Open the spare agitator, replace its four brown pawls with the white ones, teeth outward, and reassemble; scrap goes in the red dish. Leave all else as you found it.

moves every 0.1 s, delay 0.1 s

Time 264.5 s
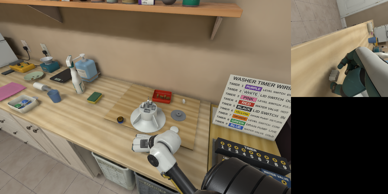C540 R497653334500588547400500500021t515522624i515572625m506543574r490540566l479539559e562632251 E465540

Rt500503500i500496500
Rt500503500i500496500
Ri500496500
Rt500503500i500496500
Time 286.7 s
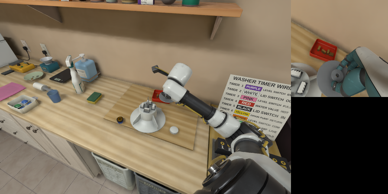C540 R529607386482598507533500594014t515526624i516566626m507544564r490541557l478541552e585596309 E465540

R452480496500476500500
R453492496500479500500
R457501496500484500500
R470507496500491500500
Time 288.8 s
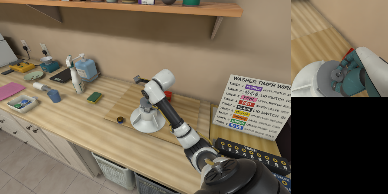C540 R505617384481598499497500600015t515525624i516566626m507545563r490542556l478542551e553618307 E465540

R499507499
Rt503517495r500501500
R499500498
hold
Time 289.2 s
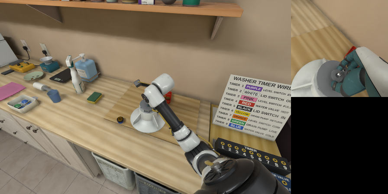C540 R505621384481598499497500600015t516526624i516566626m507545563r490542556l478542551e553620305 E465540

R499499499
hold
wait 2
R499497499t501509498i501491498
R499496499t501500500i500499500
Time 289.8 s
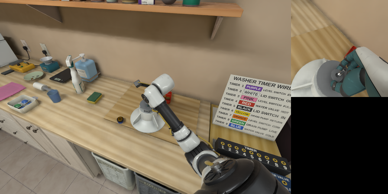C540 R505621384481598499497500600015t516526624i516566626m507545563r490543556l478542551e553620305 E465540

R499496498t500498500i500502500
Rt500496500i500504500
Rt499493500i500508500m500499503r500499502l500499501
Rt499495500m500500506r500497503l501497503
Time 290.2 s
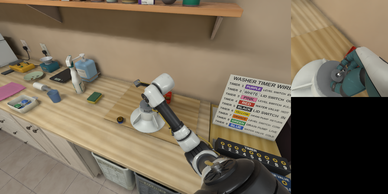C540 R505621384481598499497500600019t516523624i516569626m507545563r490543556l478542551e553620305 E465540

Rt499498500m500499507r500498506l500499504
Rm500500506r500499504l500499503
R500493499m500500505r500500503l501499505
R500486499r500500502
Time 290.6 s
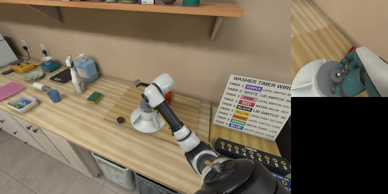C540 R505621384481598499497500600026t515518624i516575626m507543571r490540561l478540555e553620305 E465540

R499477499i499499499r500500502l501500504
R499470499t500499500i499500499r500500502l500500502
R493471498500499500500t500495500i500505500r500500502
R484480496500498500500r500500502
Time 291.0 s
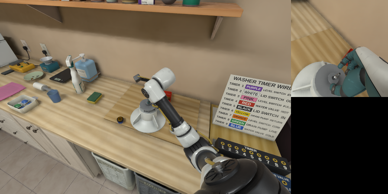C540 R505611384481598500497500600026t515518624i515575625m507544574r490540564l479539559e550616311 E465540

R469495494500495500500m499500501
R455511492501491499500
R447524491500489499500
R448532490500488499500
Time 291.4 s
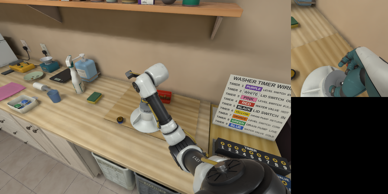C540 R494610382481598498489500599033t515514624i515580626m506544574r490540566l479539560e534619309 E465540

R452538491501488499500
R455543491501488499500
R461543492501489500500
R468540494500490500500
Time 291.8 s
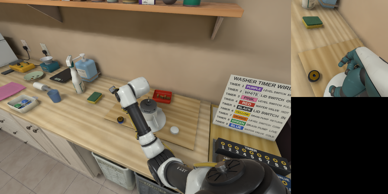C540 R474626378483598495472500596033t515514624i515580626m506544574r490540566l479539560e517624298 E465540

R478532495500493500500
R487522497
R495512498
hold
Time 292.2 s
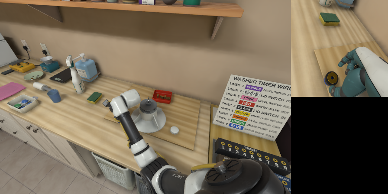C540 R464641377484598493463500593033t515514624i515580626m506544574r490540566l479539560e512626292 E465540

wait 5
R500498498
hold
R500498498
hold
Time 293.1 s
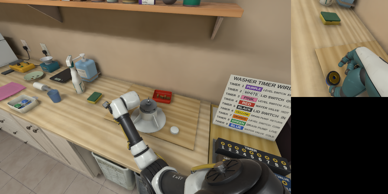C540 R464642376484598494463500593033t515514624i515580626m506544574r490540566l479539560e512626291 E465540

hold
R500504500
R501510500500499500500
R501513500
R500512499
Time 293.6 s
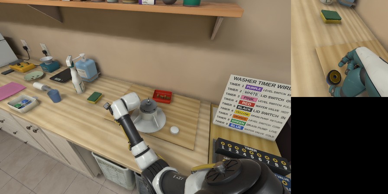C540 R464645377484598493462500593033t515514624i515580626m506544574r490540566l479539560e513627290 E465540

R500509499
R499506498t500506500i500495500
R499502499
R500501499t500505500i500495500
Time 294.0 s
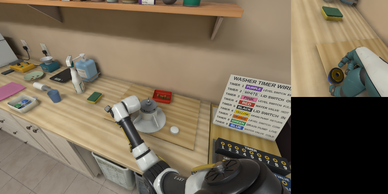C540 R464649377484598493462500593029t515517624i515577626m506544574r490540566l479539560e514627290 E465540

R500499499t500504500i500494500
Rt500504500i500494500
Ri500494500
Rt500501500i500496499
Rt500506499i500493498m501500498r500500499l500501499
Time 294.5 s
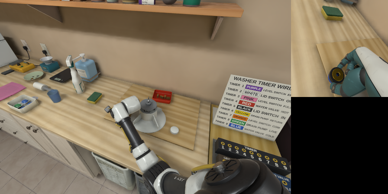C540 R464649377484598493462500593022t515521624i515572626m506544574r490540566l479539560e514627290 E465540

R500494499t501511498i501489497m501500497r500500497l501500497
R502486499t501512498m500500497l501500497
R508473500501500500500t501513498i501489498m500500497r500500497l501500497
R518460501m500500497r500500497l501500497
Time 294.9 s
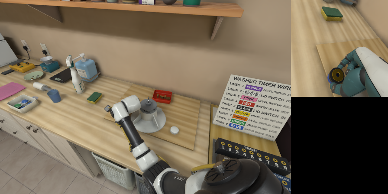C540 R464647377484598493462500593021t515521624i515570625m507544572r490540563l479539557e514627290 E465540

R527451503m500500497r500500497
R533446504t500511497m500500497r500500497l500500498
R537446505
R541448505i502488497m500500497r499501497l500501498
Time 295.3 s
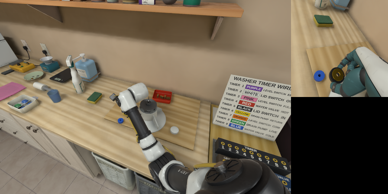C540 R474629379484598494462499593020t515522624i515571625m506544568r491540560l479539554e521625298 E465540

R545452506
R548459506m500500497
R547468506m500501498r500501499l500501499
R541480505
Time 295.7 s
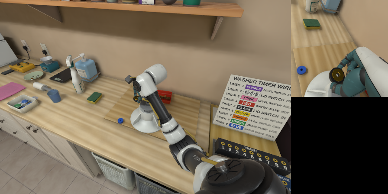C540 R493610382484599494462499593021t515521624i516570625m506544564r490540557l479540552e543616312 E465540

R529491503
R514502500t501512498i501489498r500502499l500501499
R503506499
hold
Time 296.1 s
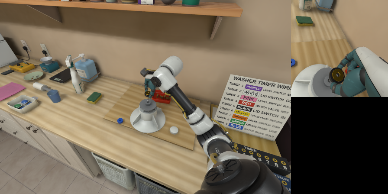C540 R505607383484598494462500593021t515521624i515570625m506545563r490542556l478542551e565606314 E465540

hold
hold
hold
R499505499
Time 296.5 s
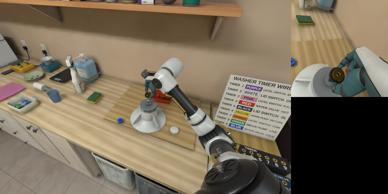C540 R505607383484598494462500593021t515522624i515571625m506545563r490543556l478542551e566606314 E465540

R499512500499501500500
R499515500
R499515499
R499515498
